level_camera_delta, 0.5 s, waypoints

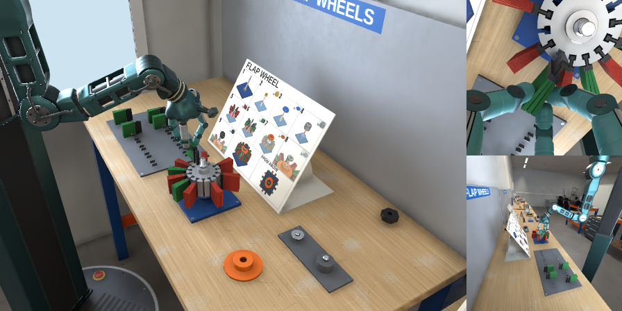R -123 628 980, 5 100 4, -86 6 -51, 12, tips 0 -20 153, 9 5 151, -10 6 151. Base. Camera 765, 0 56 83, 100 0 0

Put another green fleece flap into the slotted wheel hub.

R499518499500497500488t500515493i497492497m503490496 B500500500
